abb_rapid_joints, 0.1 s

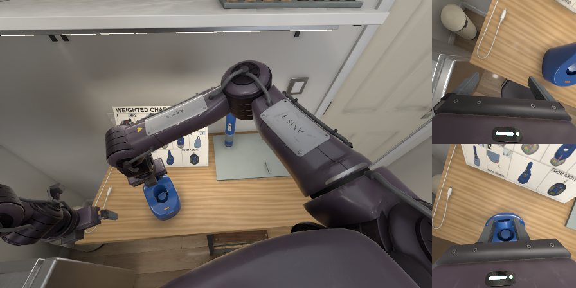R joints 99 0 -110 89 -69 -10 -5, 496 67 148, 34 1 -94, 8 -100 2, 41. L joints 115 67 -132 127 -61 -15 145, 412 270 135, 24 0 -97, 0 -100 0, 110. Torso joints 870. Base. Camera 128 -28 679, 61 -27 -75, -40 -92 0
T_ROB_R: MoveAbsJ [99.3,0.0,-110.1,88.9,-69.1,-10.5,-5.5], vmax, fine, tool0;
T_ROB_R: g_MoveTo 41.0;
T_ROB_L: MoveAbsJ [115.0,66.6,-131.6,127.5,-61.4,-15.2,145.4], vmax, fine, tool0;
T_ROB_L: g_MoveTo 110.0;
Set_torso [869.7];
Set_base [0.0,0.0,0.0];

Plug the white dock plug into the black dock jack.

T_ROB_R: MoveAbsJ [98.9,-0.1,-110.4,88.8,-68.8,-10.8,-5.5], vmax, fine, tool0;
T_ROB_R: g_MoveTo 31.1;
Set_base [0.0,-0.1,0.0];
